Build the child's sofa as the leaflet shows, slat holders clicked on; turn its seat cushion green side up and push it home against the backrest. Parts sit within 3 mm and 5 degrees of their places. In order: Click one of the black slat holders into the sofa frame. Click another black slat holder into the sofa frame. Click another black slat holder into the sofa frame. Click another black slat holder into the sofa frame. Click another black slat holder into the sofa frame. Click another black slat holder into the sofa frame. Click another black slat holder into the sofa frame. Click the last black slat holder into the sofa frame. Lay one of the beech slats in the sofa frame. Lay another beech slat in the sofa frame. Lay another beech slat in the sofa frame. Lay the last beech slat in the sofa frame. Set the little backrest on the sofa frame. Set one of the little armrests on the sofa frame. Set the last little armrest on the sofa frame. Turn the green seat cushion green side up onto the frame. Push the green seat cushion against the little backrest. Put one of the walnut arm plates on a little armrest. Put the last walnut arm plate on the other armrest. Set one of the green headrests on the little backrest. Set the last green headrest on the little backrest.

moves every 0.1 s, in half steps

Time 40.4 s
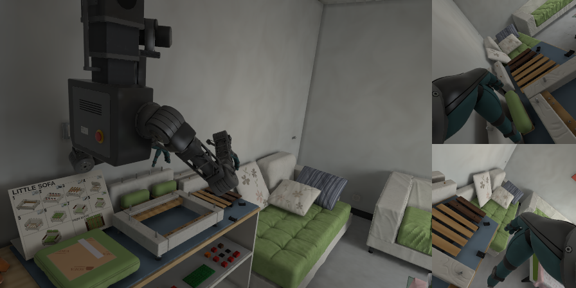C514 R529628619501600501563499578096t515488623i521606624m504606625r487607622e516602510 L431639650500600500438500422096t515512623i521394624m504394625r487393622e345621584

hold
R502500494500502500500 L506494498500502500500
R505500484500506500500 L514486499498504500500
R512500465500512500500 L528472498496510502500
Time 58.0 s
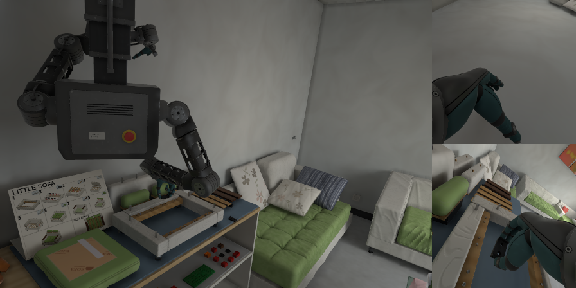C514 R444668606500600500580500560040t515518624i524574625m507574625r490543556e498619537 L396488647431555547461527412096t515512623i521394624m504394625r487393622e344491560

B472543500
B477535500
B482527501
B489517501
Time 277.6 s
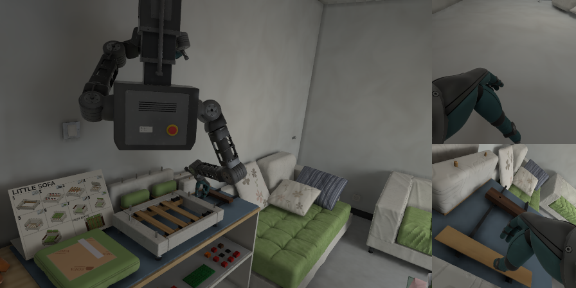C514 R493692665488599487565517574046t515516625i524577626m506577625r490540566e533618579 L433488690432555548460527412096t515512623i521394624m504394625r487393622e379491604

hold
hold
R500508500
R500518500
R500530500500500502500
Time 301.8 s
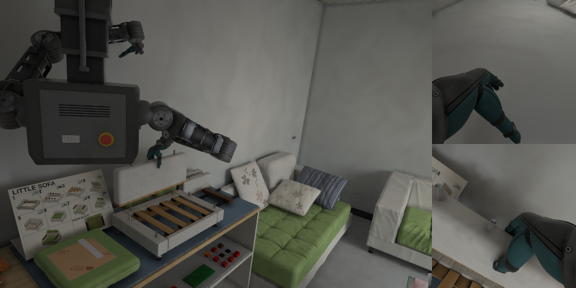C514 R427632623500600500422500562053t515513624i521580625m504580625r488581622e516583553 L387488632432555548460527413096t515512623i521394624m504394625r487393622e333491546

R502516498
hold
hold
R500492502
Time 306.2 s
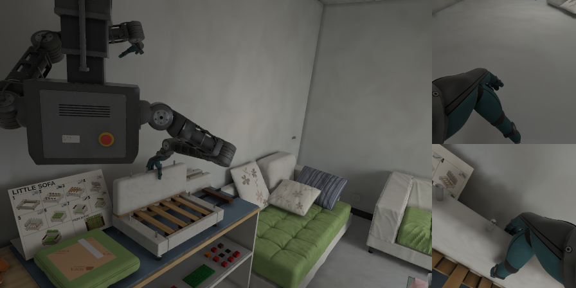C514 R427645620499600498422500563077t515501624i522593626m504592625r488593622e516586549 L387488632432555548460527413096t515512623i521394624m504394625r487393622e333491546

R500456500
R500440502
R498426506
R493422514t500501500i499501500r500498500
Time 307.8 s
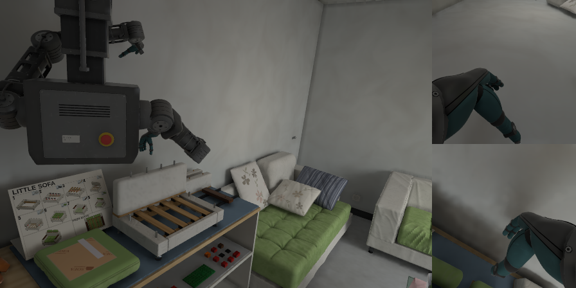C514 R407622656499600498422500563072t515503625i521590626m504590625r488591622e486594578 L387488632432555548460527413096t515512623i521394624m504394625r487393622e333491546

hold
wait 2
B502498500
B506492500
B511483500
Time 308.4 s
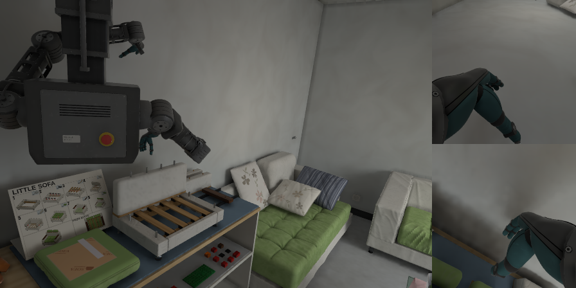C514 R408623657499600498422500563072t515503625i521590626m504590625r488591622e487594579 L387488633432555548460527413096t515512623i521394624m504394625r487393622e334491548

B517474500
B523466500
B528459500
B532453500
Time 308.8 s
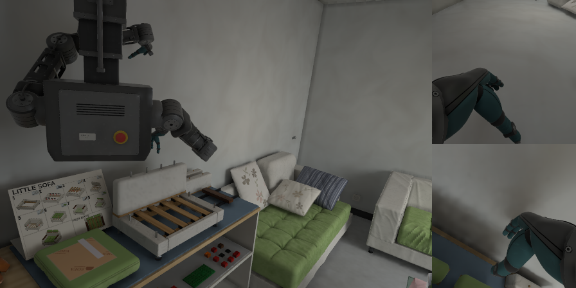C514 R418623669499600498422500563072t515503625i521590626m504590625r488591622e497594591 L397488645432555548460527413096t515512623i521394624m504394625r487393622e343491559

B535447500
B538443500
B540440500
B541439500
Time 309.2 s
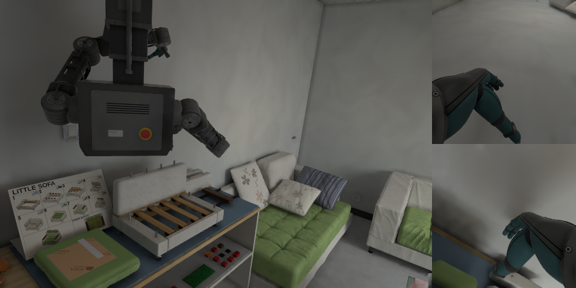C514 R435623690499600498422500563072t515503625i521590626m504590625r488591622e514594612 L414488666432555548460527413096t515512623i521394624m504394625r487393622e360491580

B541439500
B540441500
B538443501
B536447501
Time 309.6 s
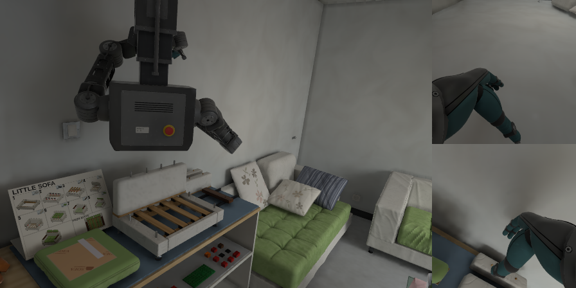C514 R453622713499600498422500563072t515503625i521590626m504590625r488591622e532594635 L432488689432555548460527412096t515512623i521394624m504394625r487393622e378491603

B532453500
B527459500
B522467500
B517475500
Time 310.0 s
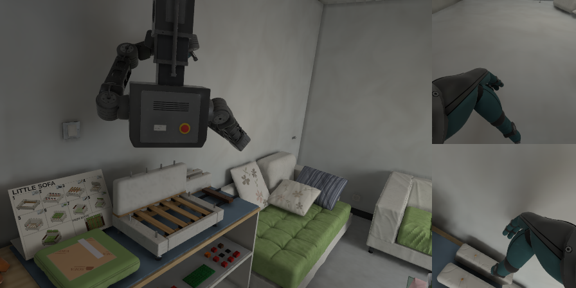C514 R466623729499600498422500563072t515503625i521590626m504590625r488591622e545594651 L445488705432555548460527412096t515512623i521394624m504394625r487393622e391491619

B511484500
B505492500
hold
hold
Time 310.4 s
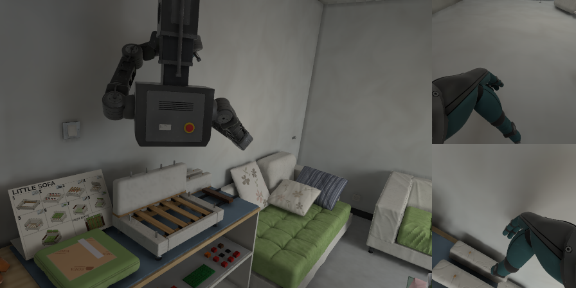C514 R469622733499600498422500563072t515503625i521590626m504590625r488591622e548594655 L448488709432555548460527412096t515512623i521394624m504394625r487393622e394491623

hold
hold
hold
R498514502
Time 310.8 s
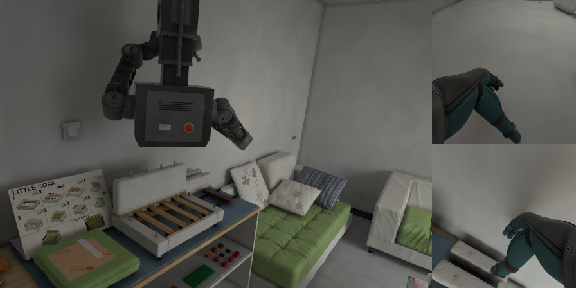C514 R469623733499600498422500563072t515503625i521590626m504590625r488591622e548594655 L448488709432555548460527412096t515512623i521394624m504394625r487393622e394491623

R498530506
R495556510
R493576516
R489596517
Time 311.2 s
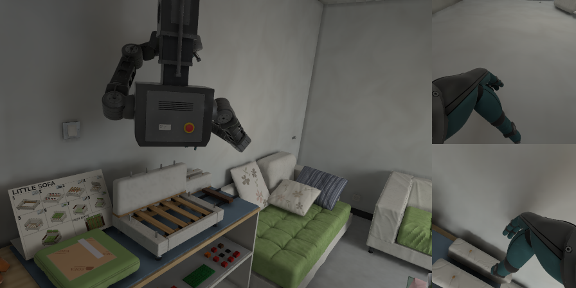C514 R468635736499600498422500563072t515503625i521590626m504590625r488591622e545596654 L448488709432555548460527412096t515512623i521394624m504394625r487393622e394491623

R489604519502500498500
R489608521
R489608521
R491608519502500500500
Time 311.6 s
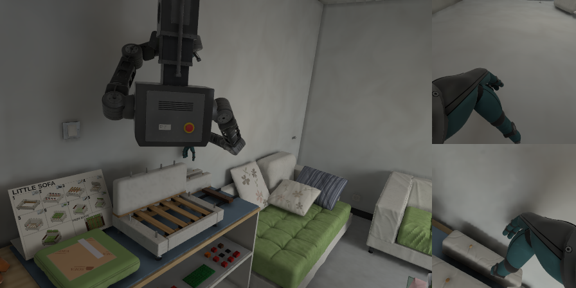C514 R465656740500600498422501563072t515503625i521590626m504590625r488591622e538601654 L448488709432555548460527412096t515512623i521394624m504394625r487393622e394491623

R491606519
R493596516
R491582511502500498500
R495558508
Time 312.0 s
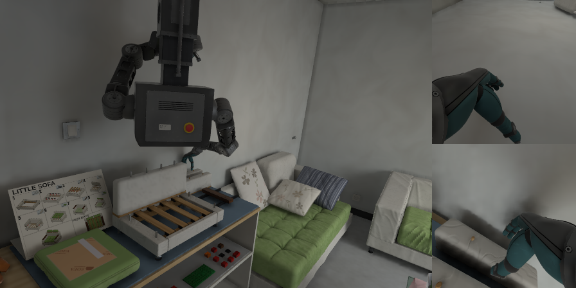C514 R464675743500600499422501562072t515503625i521590626m504590625r488591622e528605654 L448488709432555548460527412096t515512623i521394624m504394625r487393622e394491623

R498536504
R502516502502500500500
hold
hold
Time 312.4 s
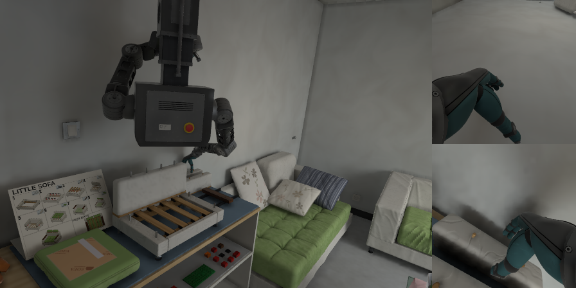C514 R464678743500600500422500562072t515503625i521590626m504590625r488591622e525605654 L448488709432555548460527412096t515512623i521394624m504394625r487393622e394491623

hold
R500500500
hold
R498500500
hold
R498500500
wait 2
R502514500
R504530500
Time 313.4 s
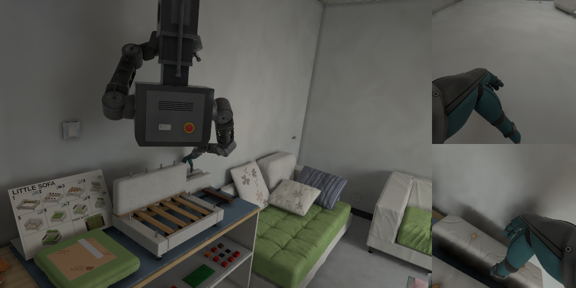C514 R464679743500600500422500562072t515503625i521590626m504590625r488591622e524605654 L448488709432555548460527412096t515512623i521394624m504394625r487393622e394491623

R504548500
R500554500
R500548500
R500532498
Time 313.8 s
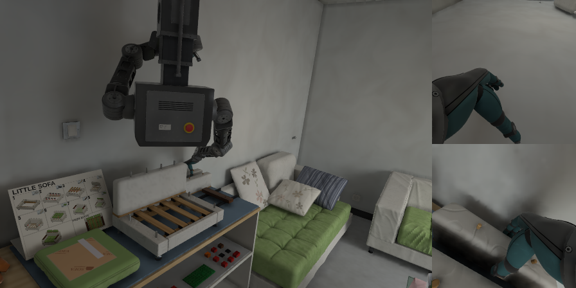C514 R464688743500600500422500562072t515503625i521590626m504590625r488591622e518606655 L448488709432555548460527412096t515512623i521394624m504394625r487393622e394491623

R500516500
hold
hold
Rt500505500i500495500m500494500r500494500
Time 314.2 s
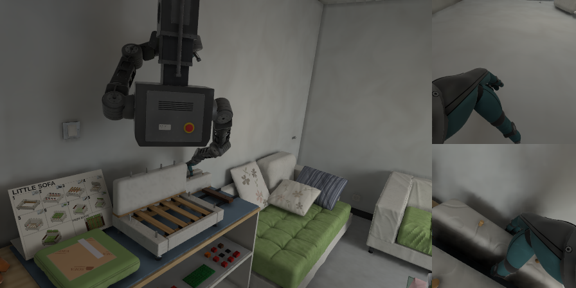C514 R464691743500600500422500562072t515503625i521590626m504590625r488591622e516606655 L448488709432555548460527412096t515512623i521394624m504394625r487393622e394491623

Rt500511500i500489500m500488500r500488500
Rm500488500r500488500
Rt500509500i500491500m500495500r500495500
Rt500499500i500500499m500499500
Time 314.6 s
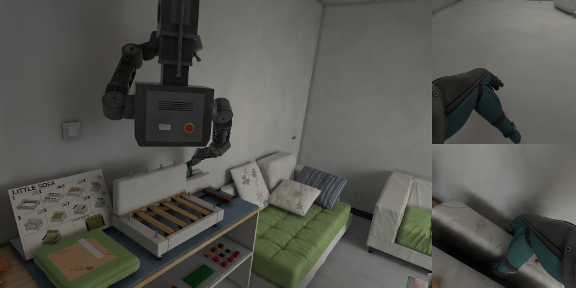C514 R464691743500600500422500562056t515511625i521581625m504581626r488581622e516606655 L448488709432555548460527412096t515512623i521394624m504394625r487393622e394491623

Rt501515498i500493499m500496499r500498500
Rt502532493i500484497m500490497r500496499
Rt503542488i500477496m500487497r500494499
Rt503539489m500486497
Rt503539489i499475496m500484497
Rt503535491i499478496m500485497
Rt502530493i499481497m500487497r500495499
Rt502525495i500485498m500490498
Rt501520496i500488498m500491498r501497500
R502494500t501516498i500490499m500493499
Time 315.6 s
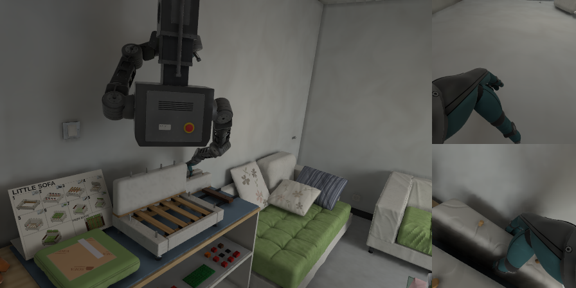C514 R464691743500600500422500562053t515513624i521580625m504580626r487581621e516606655 L448488709432555548460527412096t515512623i521394624m504394625r487393622e394491623

R502484500t501514498i500491499r500498500
R500464500t500517498i500490499
R498442502t500522497i500489499m500492499r500497500
R496418498500502502500t500526495i500486498m500491498
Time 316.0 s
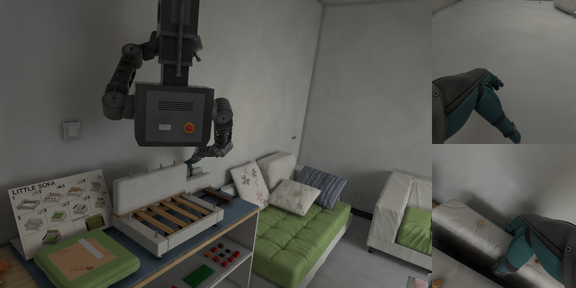C514 R464685743500600500422500562053t516512624i521580625m504580626r487580622e521606654 L448488709432555548460527412096t515512623i521394624m504394625r487393622e394491623

R497402492500504502500t501528495i500485498m500490498
R493390485500506500500r500496499
R489388479500510500500t501527495e555488494
R484388471500512500500e549486493
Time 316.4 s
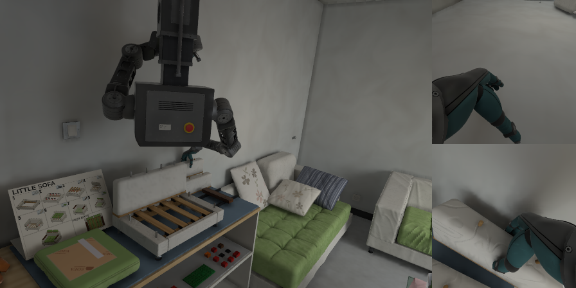C514 R463665740500600500425500566053t516512624i521579625m504580626r487580622e533605652 L448488709432555548460527412096t515512623i521394624m504394625r487393622e394491623

R483390461498514500500t500525496i499487498m500491498e541490491
R477394452498518500500e533494490
R476400444498522500500
R474400442500522500500
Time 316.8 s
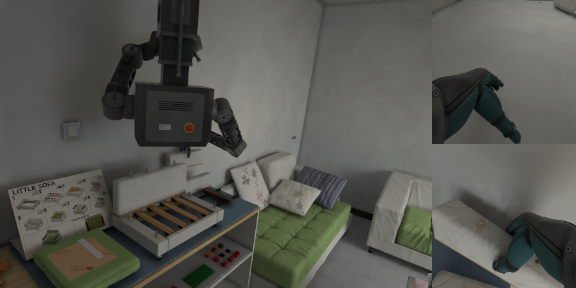C514 R459644730500600500434500575053t515512624i520580625m504579626r487579621e540604650 L448488709432555548460527412096t515512623i521394624m504394625r487393622e394491623

R472402440500522500500
R472402438500524500500
R472402438498524500500t499524496r501497500
R472402438498524500500
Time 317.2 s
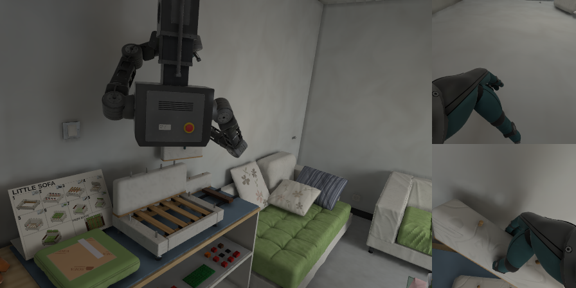C514 R454625718500600500447500585053t515512624i520579625m504579626r487579621e540604650 L448488709432555548460527412096t515512623i521394624m504394625r487393622e394491623

R472402440500522500500
R472408442500522500500
R475418448500518500500
R479434460498514498500
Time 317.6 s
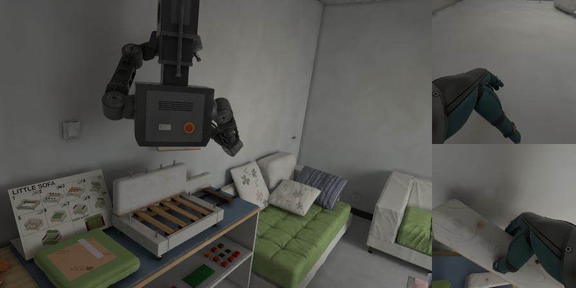C514 R449607706499600501461499592053t515512624i520579625m504579626r488580622e533603654 L448488709432555548460527412096t515512623i521394624m504394625r487393622e394491623

R486454471498510498500
R491472485
R496486494500502500500
hold
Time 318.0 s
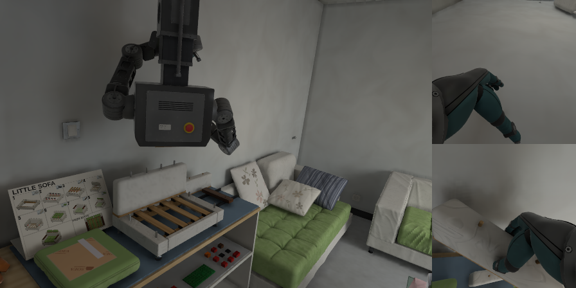C514 R447601702500600500465500594053t515512624i520579625m504580626r488580622e529603656 L448488709432555548460527412096t515512623i521394624m504394625r487393622e394491623

hold
hold
B499502499
R500498500 B497505495
B493511490
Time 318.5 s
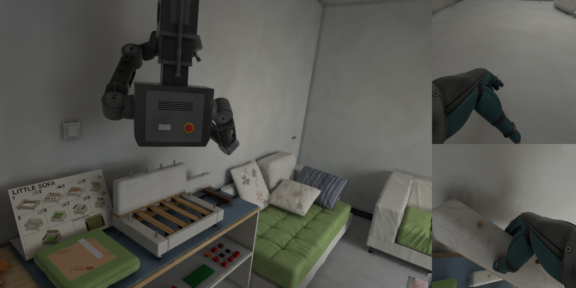C514 R447601701500600500466500594053t515512624i520579625m504580626r488580622e529603655 L448488708432555549459527413096t515512623i521394624m504394625r487393622e394491623

B488517484
B484523479
B480529474
B476534469
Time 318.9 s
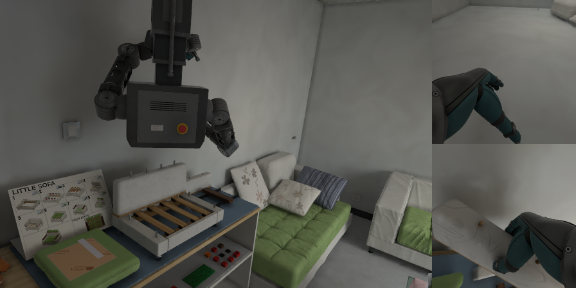C514 R448601695500600500470500595053t515512624i520579625m504580626r488580622e527603643 L449488702434555551456527415096t515512623i521394624m504394625r487393622e390491618

B471538465
B466542460
B461546456
B457548453
